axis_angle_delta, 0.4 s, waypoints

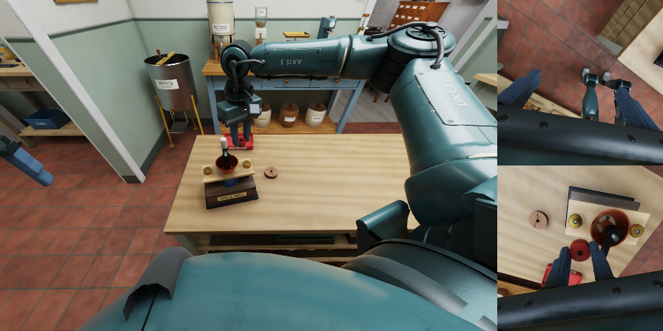R 485 -167 225, 1 0 -100, -23 97 0, 29. L 421 292 300, 0 0 -100, 0 -100 0, 110. Base. Head -23 46. Camera 104 -31 527, 64 -27 -72, -39 -92 0

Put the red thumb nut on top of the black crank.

right position: -1.2 5.3 3.9; rotation: 0.00 0.01 1.00 28.3; gripper: 1.8
left position: 0.0 0.0 0.0
head: 0.1 0.0
